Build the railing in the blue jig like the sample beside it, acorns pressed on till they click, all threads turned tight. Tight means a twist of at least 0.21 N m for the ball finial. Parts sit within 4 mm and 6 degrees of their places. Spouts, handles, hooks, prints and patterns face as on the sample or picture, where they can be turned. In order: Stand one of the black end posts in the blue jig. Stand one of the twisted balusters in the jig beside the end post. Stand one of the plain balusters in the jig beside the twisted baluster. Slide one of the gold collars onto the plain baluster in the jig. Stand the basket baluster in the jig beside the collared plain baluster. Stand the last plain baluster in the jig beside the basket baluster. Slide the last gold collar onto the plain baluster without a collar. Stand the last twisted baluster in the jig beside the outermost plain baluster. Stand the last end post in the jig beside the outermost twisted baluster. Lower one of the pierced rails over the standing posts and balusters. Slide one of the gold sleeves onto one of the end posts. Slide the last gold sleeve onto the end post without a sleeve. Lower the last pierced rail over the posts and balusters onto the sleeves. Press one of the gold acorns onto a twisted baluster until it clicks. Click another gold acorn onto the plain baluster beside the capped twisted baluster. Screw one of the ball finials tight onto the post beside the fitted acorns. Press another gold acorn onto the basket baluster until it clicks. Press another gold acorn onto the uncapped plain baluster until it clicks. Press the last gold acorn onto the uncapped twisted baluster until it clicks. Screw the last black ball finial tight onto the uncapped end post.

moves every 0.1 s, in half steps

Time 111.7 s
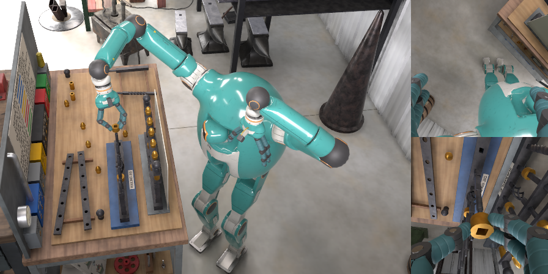C547 R437826564520593470588495546019t500483644i512518645m488519646e450771652 L557793511500600500423500564126t500575645i512426647m488426647e620769488

R500520500502500500500
R500522500
R500528500
R500538500
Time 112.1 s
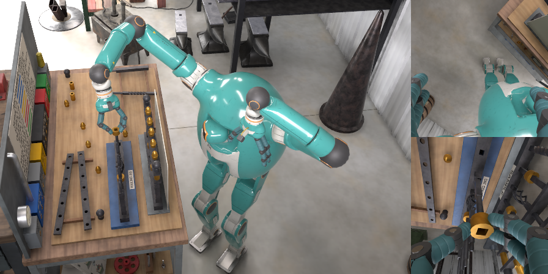C547 R437830564520594471588495546019t500483644i512518645m488519646e450772651 L557793511500600500423500564126t500575645i512426647m488426647e620769488

R500546500
R500550502
R500544502
R500534500
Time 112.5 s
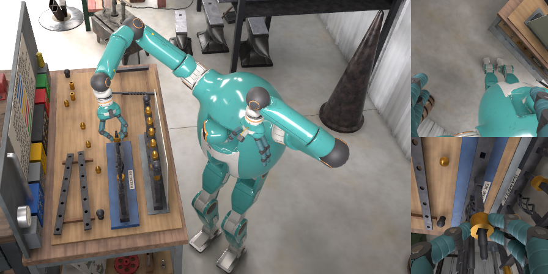C547 R437841564520593471589495546019t500483644i512518645m488519646e449773651 L557793511500600500423500564126t500575645i512426647m488426647e620769488

R500526500
R500524500e494510502
R500530500
R500542500
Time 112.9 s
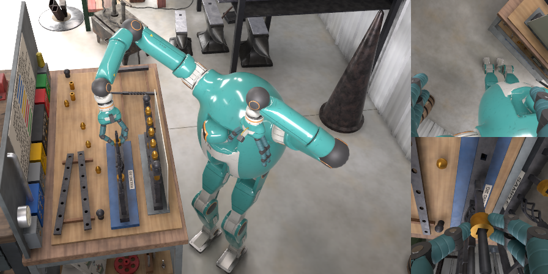C547 R437847564520593471589495546019t500483644i512518645m488519646e447775650 L557793511500600500423500564126t500575645i512426647m488426647e620769488

R500554500t500534481i500469485m500465481
R500562500
R500558500
R500550500
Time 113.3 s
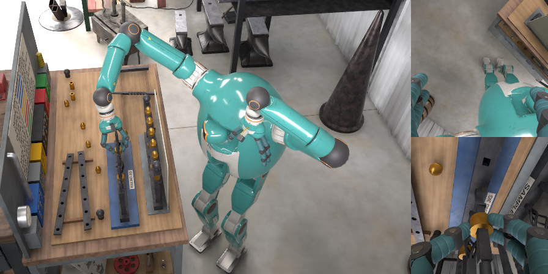C547 R437860564521593471589495546019t500482644i512518645m488519646e446777647 L557793511500600500423500564126t500575645i512426647m488426647e620769488

R500536500t500534481i500471485m500467482
R500524500
Rt500533482i500472486m500468483
R500504502
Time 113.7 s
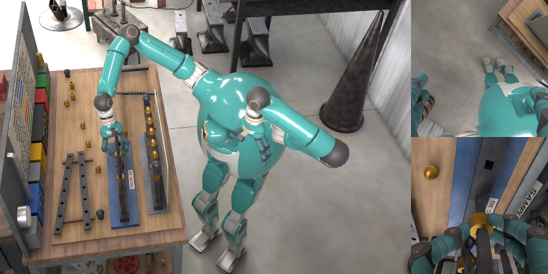C547 R437865564520593471589495546019t500482644i512518645m488519646e445777645 L557793511500600500423500564126t500575645i512426647m488426647e620769488

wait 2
Rt500518493i500485494m500483493
Rt500499500i500499500m500499500
Rt500499500i500501500m500501500
Rt500498500i500502500m500502500
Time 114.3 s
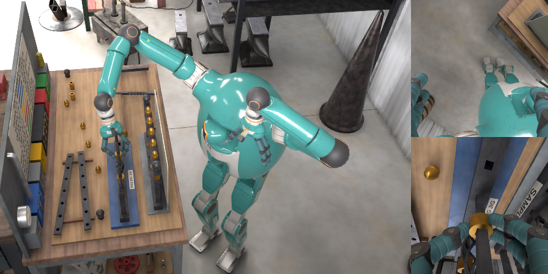C547 R437865564520593471589495546023t500479645i512519646m488520646e445777645 L558793511500600500423500564126t500575645i512426647m488426647e620769488

Rt500498500i500504500m500503500
Rt500495500i500506500m500505500
Rt500493500i500506500m500506500
Rt500495501i500504501m500504501
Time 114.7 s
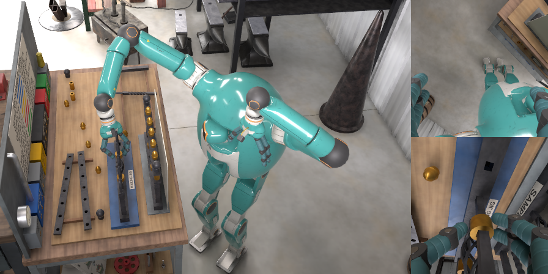C547 R437866564520593471589495546033t500475645i512524646m488525646e445777645 L557793511500600500423500564126t500575645i512426647m488426647e620769488

Rm500502500
Ri500501501
hold
hold
R500498500
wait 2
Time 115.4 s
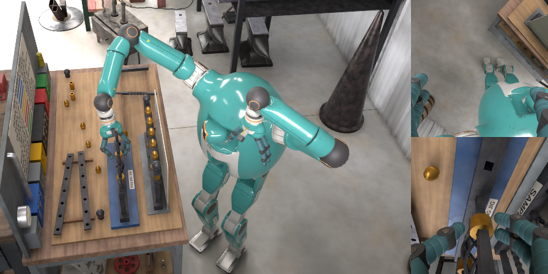C547 R437865564520593471589495546038t500472646i512527647m488527646e445777645 L557793511500600500423500564126t500575645i512426647m488426647e620769488

hold
R498500504t500493500i500507500m500506500
R493498510
R486494521500498500500
R481492535m500503500
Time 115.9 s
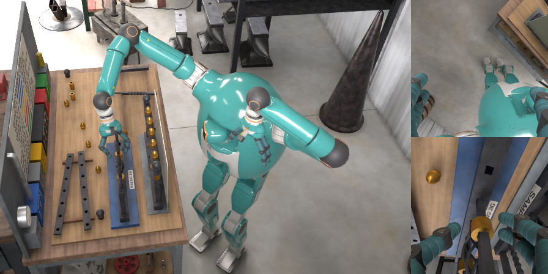C547 R435865566521593471588495546049t500466646i512533647m488532646e445778648 L557793511500600500423500564126t500575645i512426647m488426647e620769488

R480496551500494502500
R483500565500490506500
R488508579501482508500
R495516592501476510500
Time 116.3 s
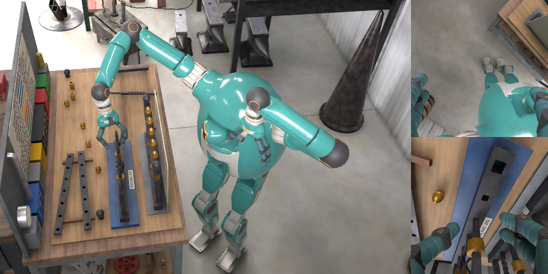C547 R432865580519594472584499554051t500466646i512533647m488533646e445785663 L557793511500600500423500564126t500575645i512426647m488426647e620769488

R499520598501474512500e514610611
R500522602501474514500e526622604
R500522606503474514500
R502522604503472514500
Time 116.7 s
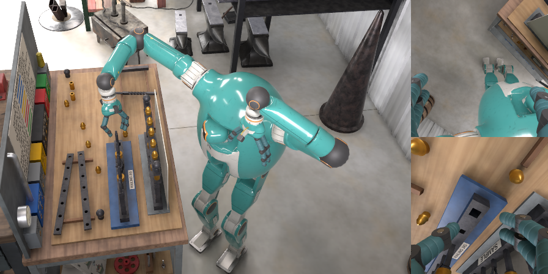C547 R431869599515596475573506568051t500466646i512533647m488533646e451810686 L557793511500600500423500564126t500575645i512426647m488426647e620769488

R502522602503470512500
R500520604503472512500
R502520604503472512500
R506518605503470512500
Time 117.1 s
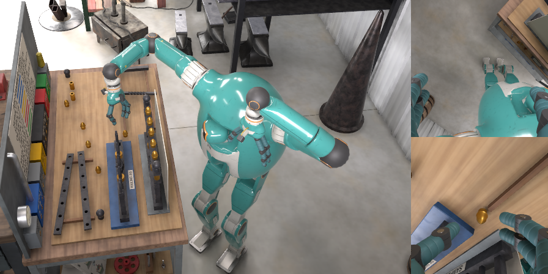C547 R431874625510597479554513583051t500466646i512533647m488533646e466826700 L557793511500600500423500564126t500575645i512426647m488426647e620769488

R508512603503470510500
R512506601505472510500
R516502602507470509500
R518498602507470509500
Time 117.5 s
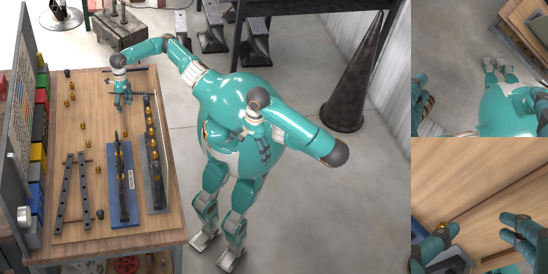C547 R433876645506598482536514592051t500466646i512533647m488533646e483832709 L557793511500600500423500564126t500575645i512426647m488426647e620769488

R520496602508470507500
R522496602510470507500
R520498600508472507500
R519500596508472507500
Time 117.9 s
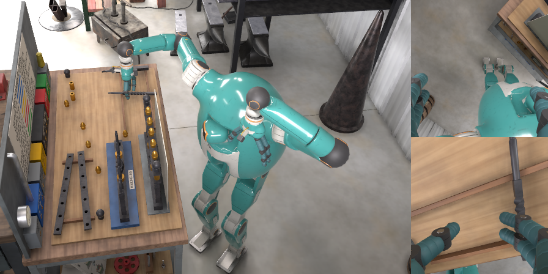C547 R438875670503599489511511599051t500466646i512533647m488533646e499832714 L557793511500600500423500564126t500575645i512426647m488426647e620769488

R516504577506476506500
R514508559506482504500
R507510537504490502500
R503510516502494502500
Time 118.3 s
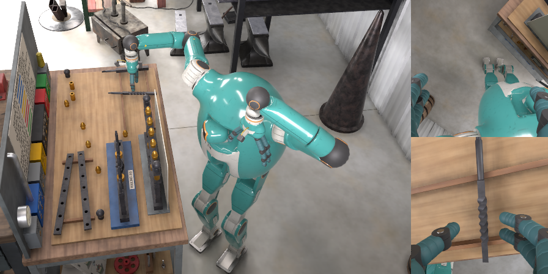C547 R441876683500600493497507600051t500466646i512533647m488533646e508832715 L558793511500600500423500564126t500575645i512426647m488426647e620769488

R502508504
hold
hold
hold
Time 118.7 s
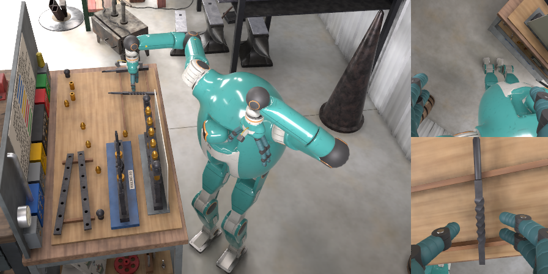C547 R441877684500600493496507600051t500466646i512533647m488533646e509832715 L557793511500600500423500564126t500575645i512426647m488426647e620769488

R500524496t500508500i500491500m500492500
R500548494t500512500i500488500m500488500
R500554496t500512500i500488500m500488500
R500548500t500512500i500488500m500488500
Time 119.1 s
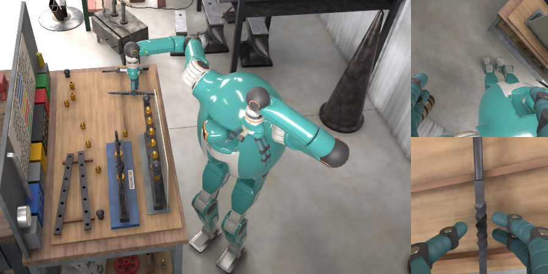C547 R441887683500600493496507600028t500477646i512522647m488522646e510836715 L557793511500600500423500564126t500575645i512426647m488426647e620769488

R500532500t500512500i500488500m500488500
R500518500t500505498i500496498m500497499
Rt500520491i500484494m500485494
Rt500531482i500475488m500476489
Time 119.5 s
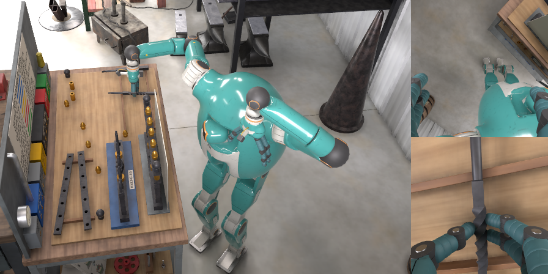C547 R441890683500600493496507600009t500488643i512513645m488514645e511838714 L557793511500600500423500564126t500575645i512426647m488426647e620769488

Rt500536475i500469483m500470484
Rt500536473i500468482m500469483
Rt500523483i500478488m500478488
Rt500515491i500485493m500485493
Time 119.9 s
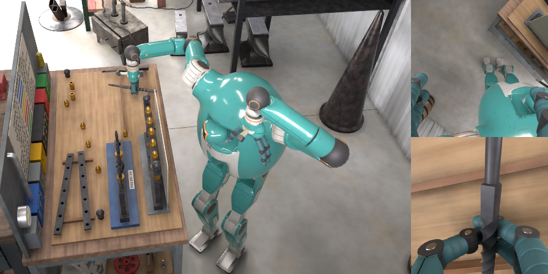C547 R441890683500600493496507600000t500504635i512500640m488501640e511838714 L557793511500600500423500564126t500575645i512426647m488426647e620769488

Rt500510495i500489496m500489496
R500496500t500507497i500492497m500492497
R500488500t500504499i500494498m500495498
R500478500t500499502i500498500m500498500
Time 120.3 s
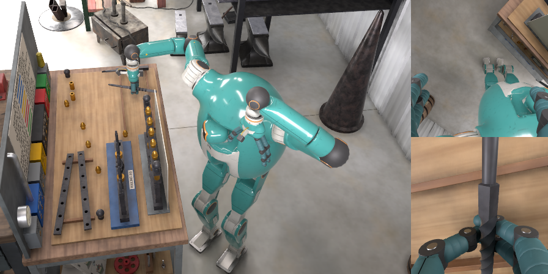C547 R441889683500600493496507600000t500503638i512501643m488502643e511837714 L557793511500600500423500564126t500575645i512426647m488426647e620769488

R500460500t500494505i500502502m500503502
R500444498t500492505i500504502m500504502
R500444498i500503502
R500454500t500493504m500502501
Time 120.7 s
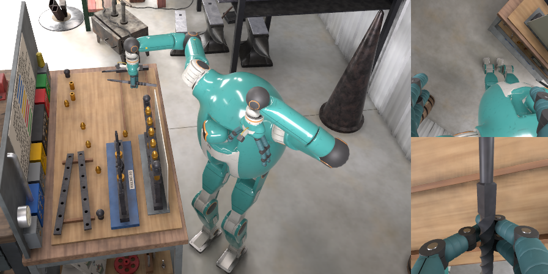C547 R441878683500600493496507600000t500501640i512503645m488505645e509833715 L557793511500600500423500564126t500575645i512426647m488426647e620769488

R500472500m500502501
Ri500502501
Rt500492505m500502501
hold
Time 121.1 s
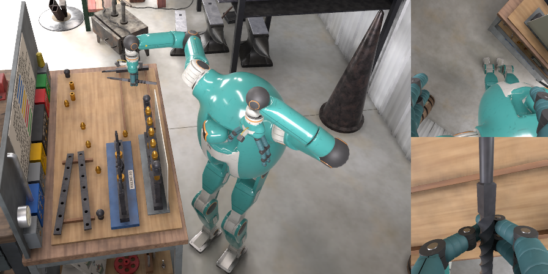C547 R441876683500600493496507600000t500501641i512504645m488505645e509831715 L557793511500600500423500564126t500575645i512426647m488426647e620769488

R500504500i500503501m500503501
R500528500
R500550502t500492504
R500554502
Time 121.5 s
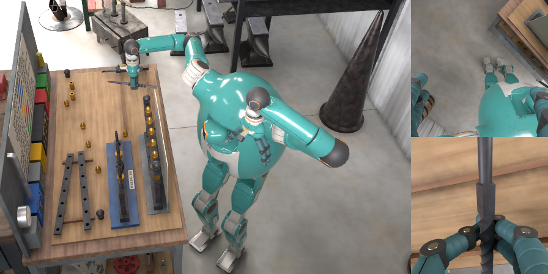C547 R441884683500600493496507600000t500501641i512504645m488506646e510833715 L557793511500600500423500564126t500575645i512426647m488426647e620769488

R500544500
R502532498
R502524500
R500518500
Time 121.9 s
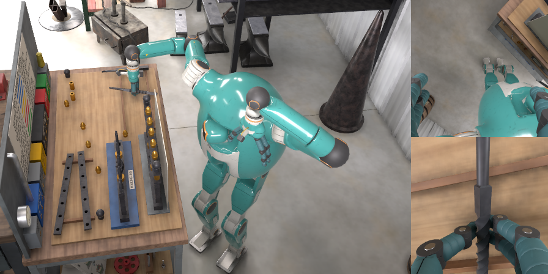C547 R441891683500600493496507600000t500493645i512507646m488509647e511837714 L557793511500600500423500564126t500575645i512426647m488426647e620769488

R500512500
R500506500
hold
hold
hold
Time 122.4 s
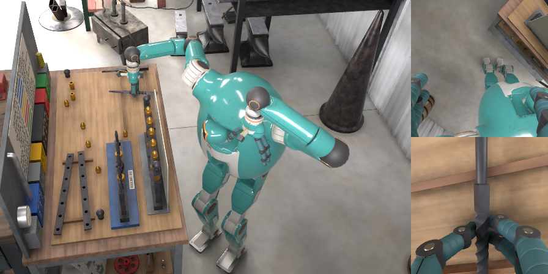C547 R441892683500600493496507600000t500492645i512508647m488508646e511838714 L557793511500600500423500564126t500575645i512426647m488426647e620769488

R500500500i500499500
Ri500500501
Rt500498500i500502500m500502500
Rt500497500i500503500m500503500
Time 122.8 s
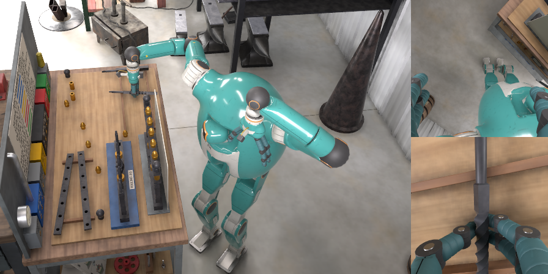C547 R441892683500600493496507600001t500491645i512509647m488509646e511838714 L557793511500600500423500564126t500575645i512426647m488426647e620769488

Rt500496500i500505499m500505500
Rt500491500i500508499m500508500
Rt500481499i500516499m500516500
Rt500482499i500514500m500513500
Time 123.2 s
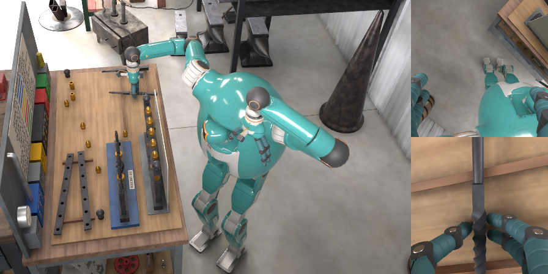C547 R441892683500600493496507600025t500478645i512520646m488520646e511838714 L557793511500600500423500564126t500575645i512426647m488426647e620769488

Rt500490500
Rt500498500
hold
hold
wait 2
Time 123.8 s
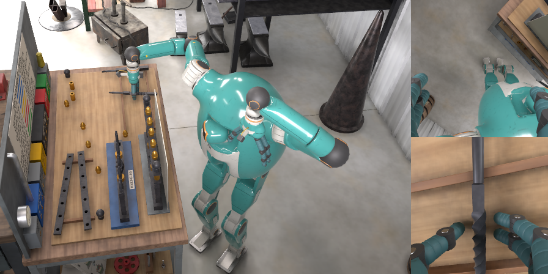C547 R441892683500600493496507600037t500472645i512526646m488526646e511838714 L557793511500600500423500564126t500575645i512426647m488426647e620769488

R500496502500500494500
R498492506501502484500
R495490508502502478500
R495490508500502478500
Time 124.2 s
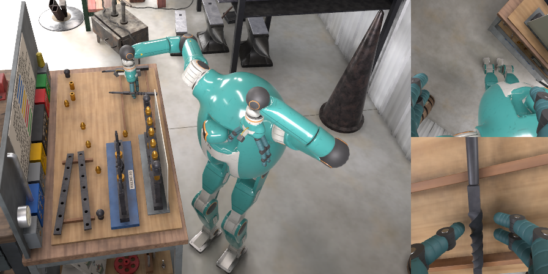C547 R440890685512599493498507600037t500472645i512526646m488526646e505835714 L557793511500600500423500564126t500575645i512426647m488426647e620769488

R498492506499502482500
R500496504
hold
hold
hold
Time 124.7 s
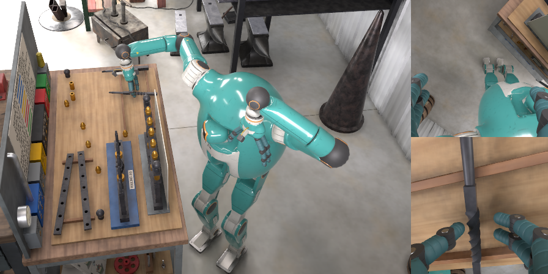C547 R440889685518598493499507600037t500472645i512526646m488526646e501833714 L557793511500600500423500564126t500575645i512426647m488426647e620769488

R503500492
R505500486500502500500
hold
R500500496
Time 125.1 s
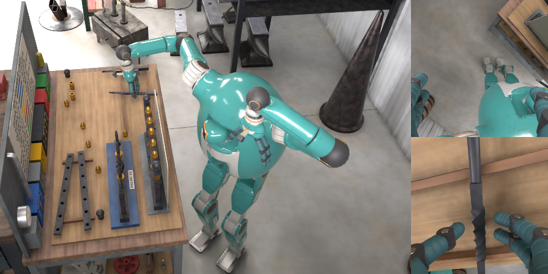C547 R441889684518598493500507600037t500472645i512526646m488526646e501834714 L557793511500600500423500564126t500575645i512426647m488426647e620769488

hold
hold
R502502500t500503500i500496500m500496500
R502504500t500511500i500489500m500489500
Ri500489500m500489500
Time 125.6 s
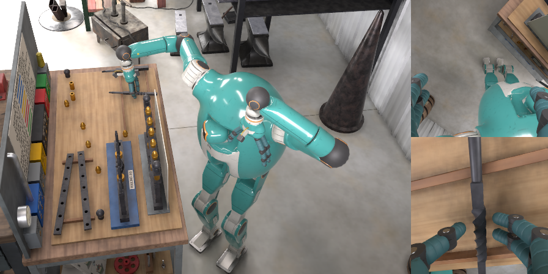C547 R441890683518598493500507600030t500476645i512523646m488522646e501834714 L557793511500600500423500564126t500575645i512426647m488426647e620769488

Rt500511500i500489500m500489500
Rt500504499i500496499m500496499
Rt500519492i500485494m500485494
Rt500531481i500475487m500475487
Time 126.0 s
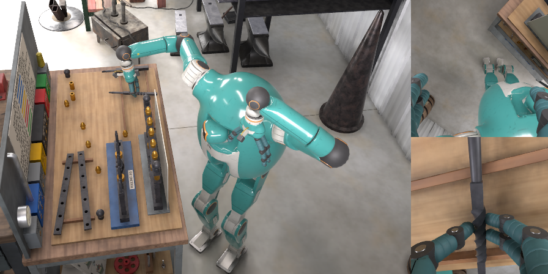C547 R441890683518598493500507600010t500486644i512513645m488514646e501834714 L557793511500600500423500564126t500575645i512426647m488426647e620769488

Rt500536475i500471484m500470483
R500490498t500534476m500470483
R500476498t500529480i500475486m500471483
R500460500t500513492i500486493m500485493
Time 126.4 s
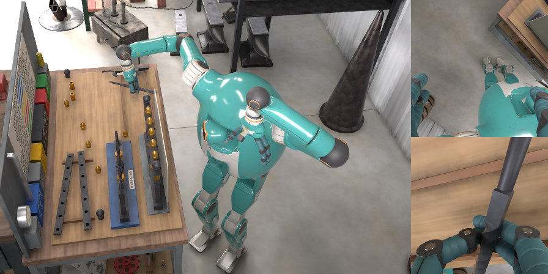C547 R441888683517598493500507600000t500503635i512500640m488500640e501833714 L557793511500600500423500564126t500575645i512426647m488426647e620769488

R500446500t500509496i500490496m500490496
R500444498t500505499i500494498m500493498
R500452500t500502501i500496500m500496499
R500472500t500499502i500498500m500497500
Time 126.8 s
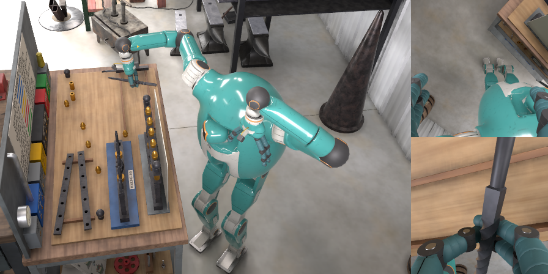C547 R441877683517598493500507600000t500502638i512501642m488502643e500828715 L557793511500600500423500564126t500575645i512426647m488426647e620769488

Rt500497503i500500501m500499501
Rt500495504i500501501m500500501
Rt500494504i500501501m500501501
R500502500t500493505i500502502m500501501
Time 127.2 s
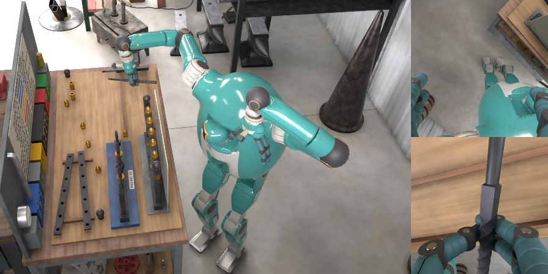C547 R441876683518598493500507600000t500501640i512503644m488503645e500828715 L557793511500600500423500564126t500575645i512426647m488426647e620769488

R500526500
R500550500t500493504m500501501
R500552500
R500544500t500493504e504526496
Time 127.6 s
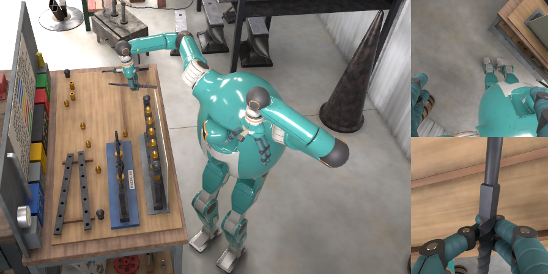C547 R441885683518598493500507600000t500500641i512503645m488504646e501831714 L557793511500600500423500564126t500575645i512426647m488426647e620769488

R500532500i500502501m500501500
R500524500
R502518500t500493504
R502512500
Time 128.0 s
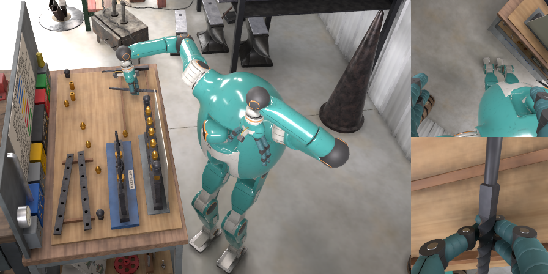C547 R441891683518598493500507600000t500500641i512503646m488504646e501835714 L557793511500600500423500564126t500575645i512426647m488426647e620769488

R500506500m500502500
hold
hold
Ri500502500
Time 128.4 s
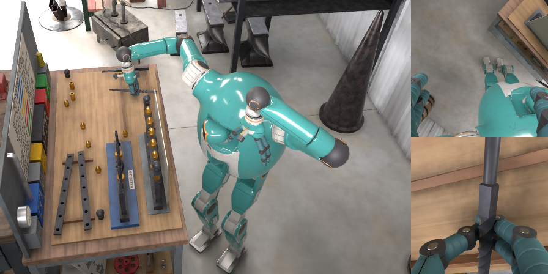C547 R441892683518598493500507600000t500500641i512503646m488504646e501835714 L557793511500600500423500564126t500575645i512426647m488426647e620769488

Rt500494502m500501500
Rt500498501i500501500m500501500
Rt500499500
Rt500497501i500503501m500502500
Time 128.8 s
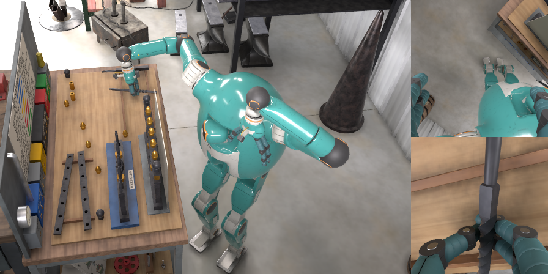C547 R441892683517598493500507600000t500501641i512503646m488505646e501835714 L557793511500600500423500564126t500575645i512426647m488426647e620769488

Rt500495501i500504500m500504500
Rt500493501i500505500m500505500
Rt500483504i500515501m500513501
Rt500474504i500522501m500520500
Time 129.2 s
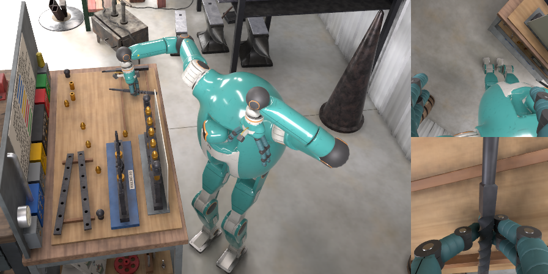C547 R441892683518598493500507600000t500493642i512509646m488512647e501835714 L557793511500600500423500564126t500575645i512426647m488426647e620769488

Rt500475503i500521500m500521499
Rt500484502i500518500m500513500
Rt500494501i500513500m500505500
Rm500499500
